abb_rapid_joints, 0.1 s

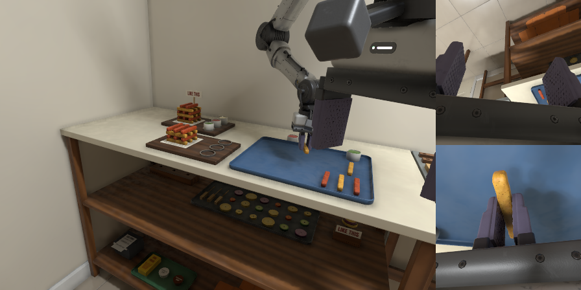R joints -1 49 -82 115 5 -67 27, 80 -212 68, 0 0 -100, 82 -57 0, 13. L joints 29 36 -44 104 46 -100 44, 461 229 265, 0 0 -100, 0 -100 0, 94. Torso joints 671. Base. Camera 680 353 346, -42 -84 -35, -90 44 4
T_ROB_R: MoveAbsJ [-0.9,48.7,-82.1,115.0,5.5,-66.5,27.1], vmax, fine, tool0;
T_ROB_R: g_MoveTo 12.9;
T_ROB_L: MoveAbsJ [29.1,36.4,-43.8,104.4,46.1,-99.5,44.2], vmax, fine, tool0;
T_ROB_L: g_MoveTo 94.0;
Set_torso [671.4];
Set_base [0.0,0.0,0.0];

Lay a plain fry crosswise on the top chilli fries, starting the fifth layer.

T_ROB_R: MoveAbsJ [6.8,54.1,-84.4,115.2,12.9,-62.2,16.6], vmax, fine, tool0;
T_ROB_R: g_MoveTo 10.3;
T_ROB_L: MoveAbsJ [29.1,36.5,-43.8,104.5,46.2,-99.7,44.3], vmax, fine, tool0;
Set_torso [670.4];
Set_base [0.0,0.1,0.0];
